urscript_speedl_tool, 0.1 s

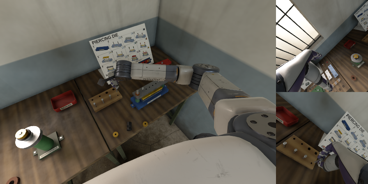R -130 543 448, 0 100 0, -57 0 82, 4, tips 15 37 124, 24 55 126, 7 57 126, -10 41 59, -22 40 54. L -595 133 -3, 0 100 0, 41 0 -91, 96, tips 15 12 123, 21 -106 124, 4 -106 125, -13 -107 122, -28 -104 102. Base. Head -24 53. Camera 1513, 0 80 60, 100 0 0

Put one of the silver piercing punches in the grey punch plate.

speedl(in_tool([0.000, 0.000, 0.000, 0.00, 0.00, 0.00]), a=5) # right
rq_move(255) # right
set_thumb([0.000, 0.000, 0.000]) # right
set_index([0.000, 0.000, 0.000]) # right
set_middle([0.000, 0.000, 0.000]) # right
set_ring([0.000, 0.000, 0.000]) # right
set_little([0.000, 0.000, 0.000]) # right
speedl(in_tool([0.000, 0.000, 0.000, 0.00, 0.00, 0.00]), a=5) # left
rq_move(0) # left
set_thumb([0.000, 0.000, 0.000]) # left
set_index([0.000, 0.000, 0.000]) # left
set_middle([0.000, 0.000, 0.000]) # left
set_ring([0.000, 0.000, 0.000]) # left
set_little([0.000, 0.000, 0.000]) # left
set_base([0.012, -0.076, 0.01])
set_head([0.00, 0.00])
